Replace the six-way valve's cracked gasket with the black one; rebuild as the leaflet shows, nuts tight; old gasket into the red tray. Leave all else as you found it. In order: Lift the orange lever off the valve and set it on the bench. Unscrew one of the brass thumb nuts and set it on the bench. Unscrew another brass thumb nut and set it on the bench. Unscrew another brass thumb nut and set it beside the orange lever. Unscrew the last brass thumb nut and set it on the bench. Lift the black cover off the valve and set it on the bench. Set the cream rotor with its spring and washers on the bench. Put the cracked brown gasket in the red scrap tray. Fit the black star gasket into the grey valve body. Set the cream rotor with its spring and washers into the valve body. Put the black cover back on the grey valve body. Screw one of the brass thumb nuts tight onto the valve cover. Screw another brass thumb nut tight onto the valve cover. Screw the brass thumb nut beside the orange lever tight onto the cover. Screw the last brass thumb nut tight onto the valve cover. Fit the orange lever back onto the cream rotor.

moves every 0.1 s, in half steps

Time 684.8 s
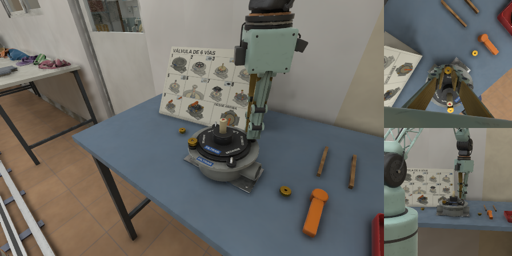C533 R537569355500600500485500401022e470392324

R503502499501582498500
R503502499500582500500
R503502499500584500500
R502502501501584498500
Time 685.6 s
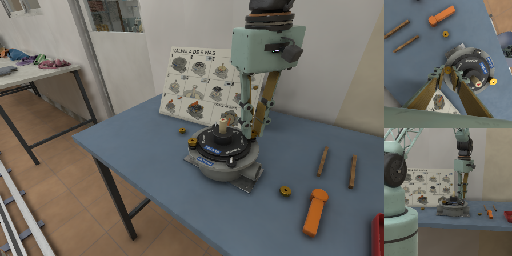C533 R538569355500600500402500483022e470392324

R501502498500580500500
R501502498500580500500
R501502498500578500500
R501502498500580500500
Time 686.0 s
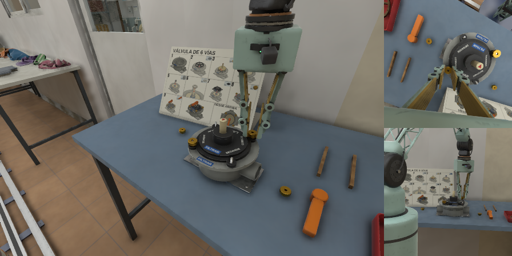C533 R538569355500600500409500541022e470392324

R500502500500578500500
R500502500500562500500
R500502500500542500500
R501502498500520500500
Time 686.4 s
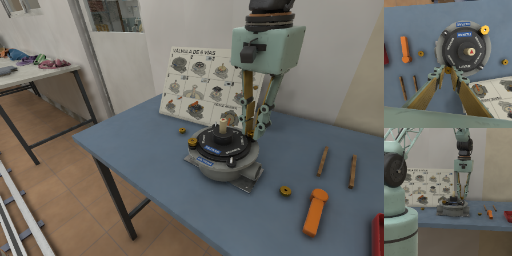C533 R538569355500600500438500578022e470392324

hold
hold
R500502500500500500513
hold
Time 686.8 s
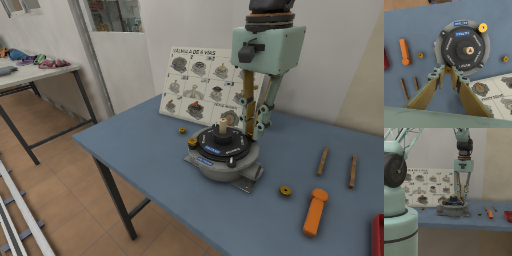C533 R538569355500600500440500580022e470392324

hold
hold
R500500500500498500500
R500500500500486500500
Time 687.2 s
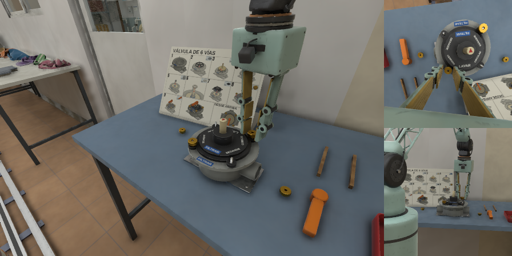C533 R538569355500600500438500578035e470392324

R500500500500470500500
R500500500500448500500
R500500500500430500500
R500500500500422500500
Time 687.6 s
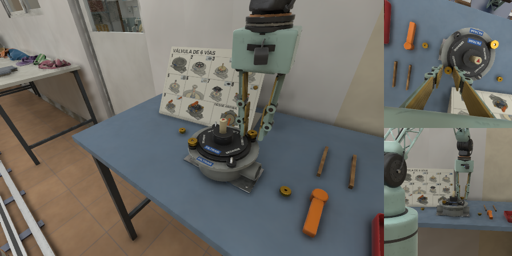C533 R538569355500600500411500545035e470392324

R500500500500420500500
R500500500500420500500
R500500500500422500500
R500500500500422500500
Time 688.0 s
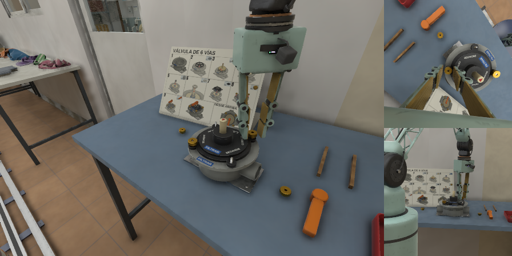C533 R538569355500600500401500486035e470392324

R500500500500420500500
R500500500500420500500
R500500500500422500500
R500500500500422500500
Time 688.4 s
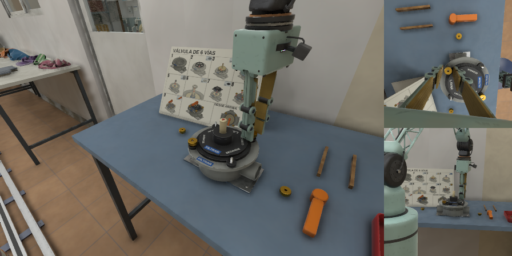C533 R538569355500600500427500432035e470392324

R500500500500422500500
R500500500500420500500
R500500500500420500500
R500500500500422500500
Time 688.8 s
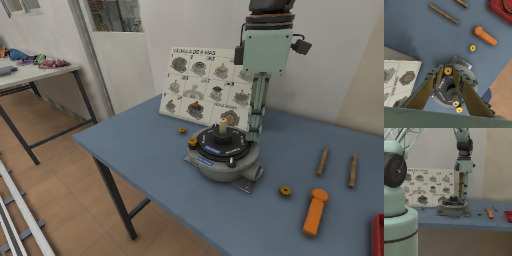C533 R538569355500600500479500402035e470392324

R500500500500422500500
R500500500500422500500
R500500500500420500500
R500500500500420500500
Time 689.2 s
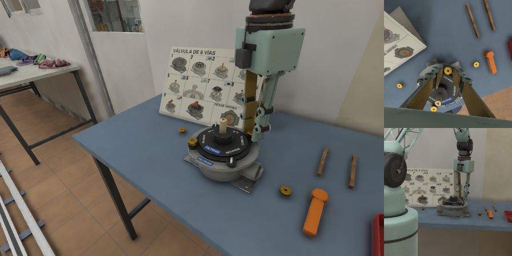C533 R538569355500600500539500408035e470392324

R500500500500422500500
R500500500500422500500
R500500500500420500500
R500500500500420500500
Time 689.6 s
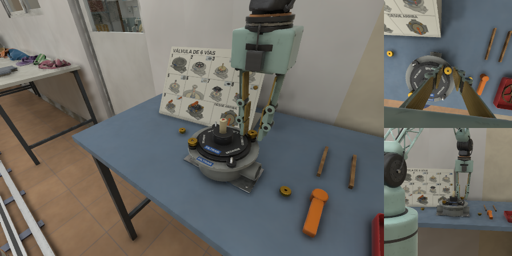C533 R538569355500600500585500447035e470392324

R500500500500422500500
R500500500500422500500
R500500500500422500500
R500500500500422500500
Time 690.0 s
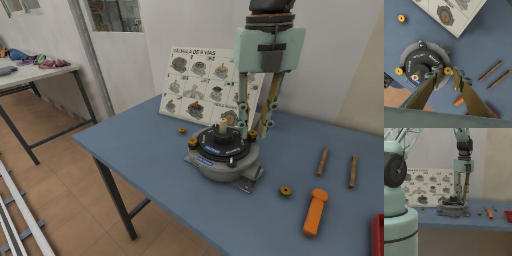C533 R538569355500600500600500504035e470392324

R500500500500422500500
R500498500500420500500
R500498500500420500500
R500500500500422500500
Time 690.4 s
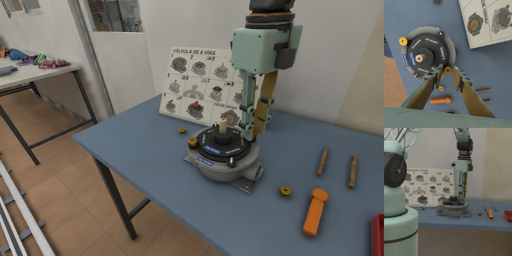C533 R538569355500600500580500560035e470392324

R500502500500422500500
R500500500500420500500
R498500499500420500500
R500500500500432500500
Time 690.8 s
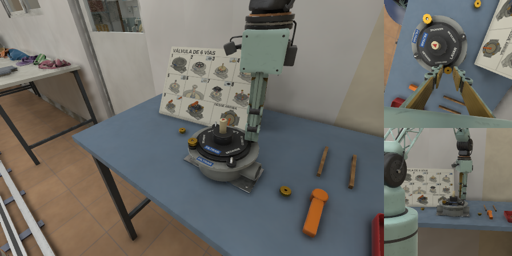C533 R538569355500600500531500595035e470392324

R500500500500452500500
R500500500500472500477
R500500500500488500500
hold
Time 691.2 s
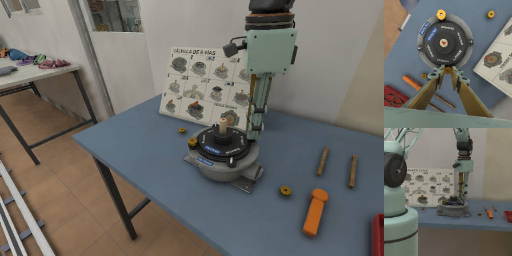C533 R538569355500600500513500599022e470392324

hold
hold
hold
R500500500500508500500
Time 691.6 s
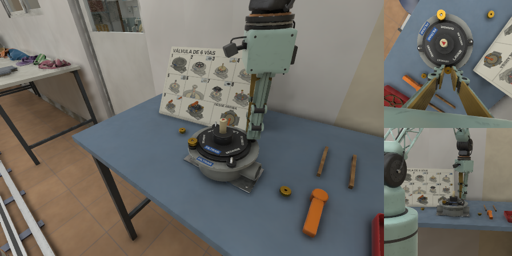C533 R538569355500600500514500599022e470392324

R500500500500522500500
R500500500500542500500
R500500500500562500500
R500500500500574500500
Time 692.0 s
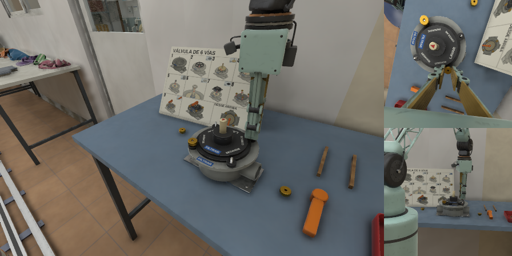C533 R538569355500600500550500587022e470392324

R500500500500578500500
R500500500500578500500
R500500500500580500500
R500500500500580500500
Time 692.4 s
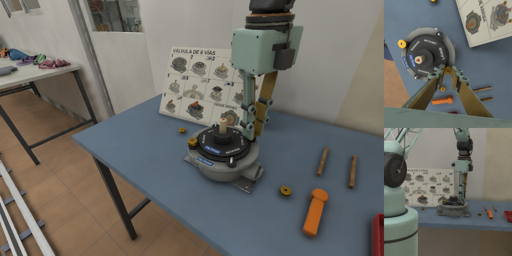C533 R538569355500600500590500543022e470392324

R499500502500578500500
R499500502500578500500
R500500500500580500500
R500500500500580500500
